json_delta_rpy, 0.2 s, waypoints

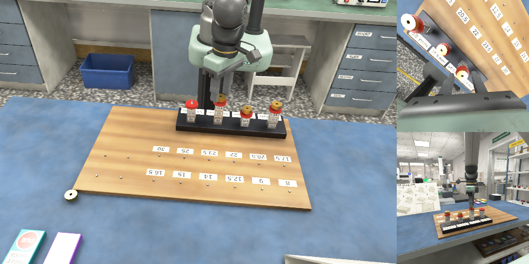R 501 11 136, 0 0 -100, 79 -62 0, 41. Base. Camera 1186 -27 579, -76 -2 -65, -6 100 5

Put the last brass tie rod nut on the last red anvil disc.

{"arm": {"position": {"x": 13.5, "y": -16.2, "z": 15.6}, "rotation": {"roll": -0.3, "pitch": -0.7, "yaw": 4.2}}, "base": {"forward": 0.0, "left": 0.1, "turn_left": 0.0}}
